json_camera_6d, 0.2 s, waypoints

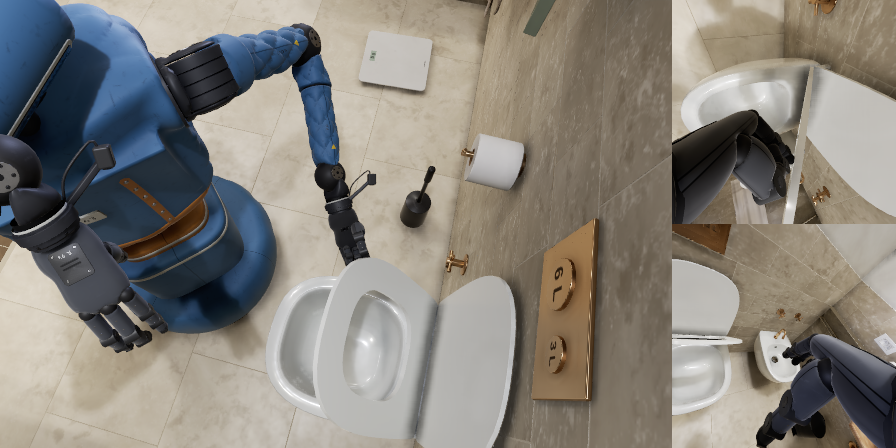R -272 93 587, 0 37 93, 50 80 -32, 96, tips 17 -13 122, 29 106 123, 6 107 125, -18 107 121. L 69 92 982, 30 78 -55, -8 -55 -83, 0, tips 23 -44 81, 24 -48 124, 6 -44 75, -13 -40 67. Camera 1168, -1 -37 -93
{"right": {"position": [-0.272, 0.093, 0.587], "rotation": [0.863, -0.470, 0.183, 0.505, 0.803, -0.318], "gripper": 0.096, "thumb": [0.017, -0.013, 0.122], "index": [0.029, 0.106, 0.123], "middle": [0.006, 0.107, 0.125], "ring": [-0.018, 0.107, 0.121]}, "left": {"position": [0.069, 0.092, 0.982], "rotation": [0.950, -0.293, 0.108, -0.075, -0.552, -0.831], "gripper": 0.000, "thumb": [0.023, -0.044, 0.081], "index": [0.024, -0.048, 0.124], "middle": [0.006, -0.044, 0.075], "ring": [-0.013, -0.040, 0.067]}}

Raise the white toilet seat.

{"right": {"position": [-0.272, 0.093, 0.587], "rotation": [0.863, -0.470, 0.182, 0.505, 0.802, -0.319], "gripper": 0.096, "thumb": [0.017, -0.013, 0.122], "index": [0.029, 0.106, 0.124], "middle": [0.006, 0.107, 0.125], "ring": [-0.018, 0.107, 0.121]}, "left": {"position": [0.108, 0.090, 0.950], "rotation": [0.897, -0.414, 0.156, -0.092, -0.519, -0.850], "gripper": 0.000, "thumb": [0.023, -0.044, 0.081], "index": [0.023, -0.048, 0.124], "middle": [0.006, -0.044, 0.075], "ring": [-0.013, -0.040, 0.067]}}
